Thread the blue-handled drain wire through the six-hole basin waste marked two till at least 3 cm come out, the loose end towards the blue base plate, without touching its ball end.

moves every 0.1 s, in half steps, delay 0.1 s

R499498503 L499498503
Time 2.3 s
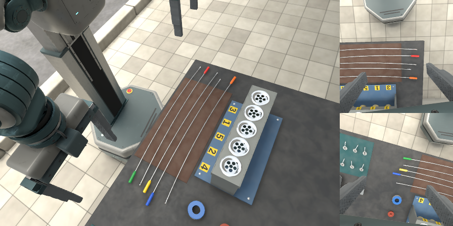C557 R444604290500600500538500592128e361521301 L498604407500600500539500592128e521547488

hold
R496500500502504499500
R492504497501508497500
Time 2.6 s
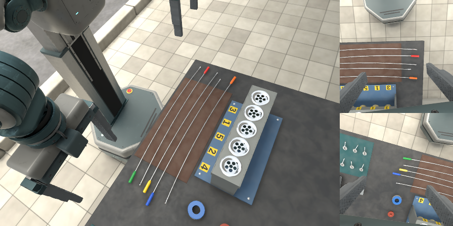C557 R444604290500600500539500592128e361521301 L498604407500600500539500592128e521547488

R486508493504516494500
R482516489506522493500e475518494
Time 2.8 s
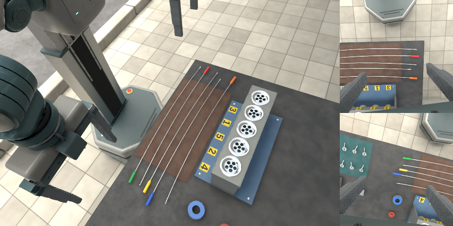C557 R444604290501600501541499591128e360521300 L498604407500600500539500592128e521547488

R477522484509528491500e468526493
R474530481511534491500e464530493
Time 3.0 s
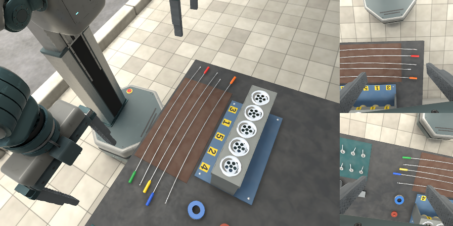C557 R443606288503600503547496588128e358523300 L498604407500600500539500592128e521547488

R472540482514542487500e456544490
R471548485518548487500e448554488
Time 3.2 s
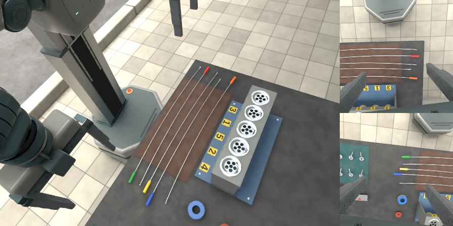C557 R440609286507600507557490581128e352527299 L498604407500600500539500592128e521547488

R472558487522552486500e446564487
R476568491525556486500e448574487
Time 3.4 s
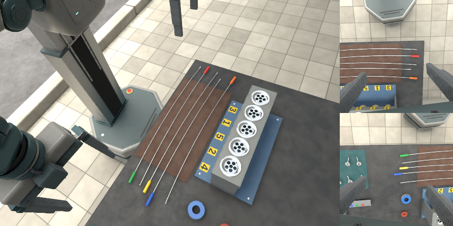C557 R438613285511599510565485574128e350529299 L498604407500600500539500592128e521547488

R483578497528558485500e448586487
R492586506533560485500e452596487
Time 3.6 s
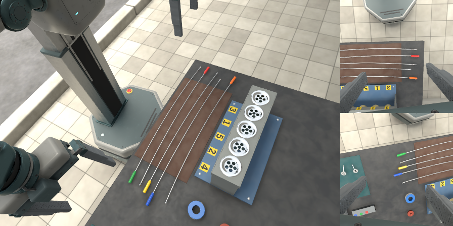C557 R436618284517597515575477562128e345535298 L498604407500600500539500592128e521547488

R501594517537562485500e459604488
R513600529541560488500e466616489
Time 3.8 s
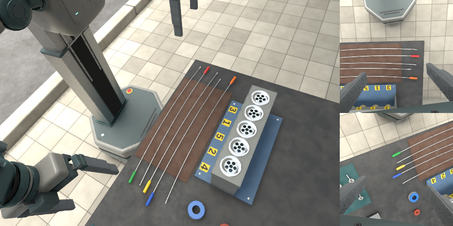C557 R436626284524595520583469546128e340543297 L498604407500600500539500592128e521547488

R528604542543558489500e482626489
R545604554546554490500e494636487
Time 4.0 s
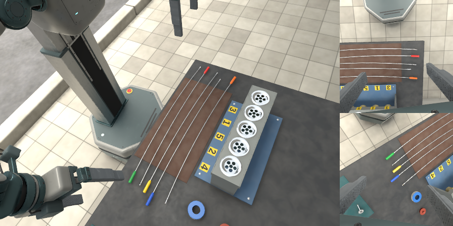C557 R437634286532591526588461527128e337551296 L498604407500600500539500592128e521547488

R562604568549550491500e507642490
R580600582551546492500e522646494
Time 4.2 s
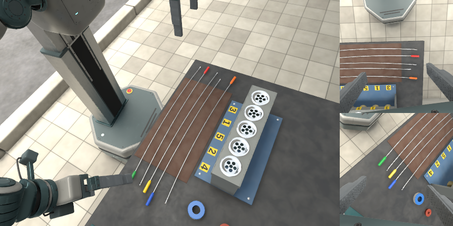C557 R441643290539586532590457507128e336561295 L498604407500600500539500592128e521547488

R595594597552542494500e540646497
R607584609551536496500e559640499
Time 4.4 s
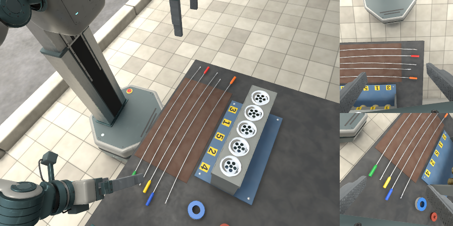C557 R447651297545580539589455489128e337572294 L498604407500600500539500592128e521547488

R618574622550530499500e576634502
R625564632549526502500e588622506
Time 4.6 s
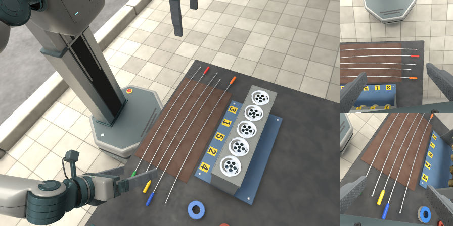C557 R456658305550573546586457474128e341584294 L498604407500600500539500592128e521547488

R629552641547522502500e598606508
R627540646545518506500e608592510
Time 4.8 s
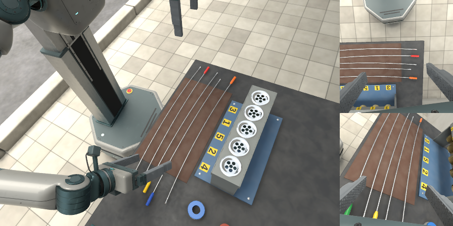C557 R467664316553567552584462462128e347594294 L498604407500600500539500592128e521547488

R624528650541514508500e616578513
R618518651537510509500e619566516
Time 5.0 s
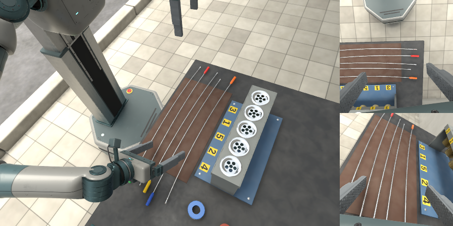C557 R477667328555561558583469453128e356602295 L498604407500600500539500592128e521547488

R611508649533506509500e620554517
R600502646528502509500e619542520
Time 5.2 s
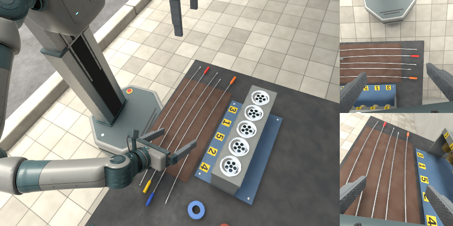C557 R487669340555556562582477448128e365607296 L498604407500600500539500592128e521547488

R590496639525502511500e615530520
R579492629520500511500e609520521
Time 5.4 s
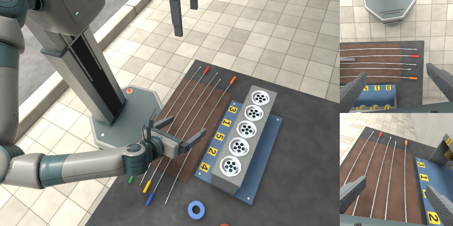C557 R497669354553551567583485446128e379612298 L498604407500600500539500592128e521547488

R568490619518500510500e602514521
R558490608513498509500e591508522
